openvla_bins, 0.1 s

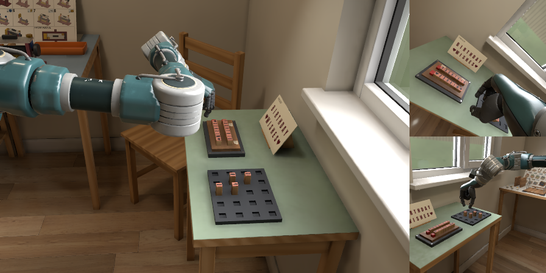R -14 -67 1111, -1 84 54, 100 -3 6, 10, tips 15 29 124, 15 65 126, 6 44 74, -10 40 66, -21 39 59. Base. Camera 687, 3 -85 -53

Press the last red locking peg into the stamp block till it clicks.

128 128 128 128 128 128 28 128 128 128 128 128 128 128 128 128 128 128 128 128 128 128 128 128 128
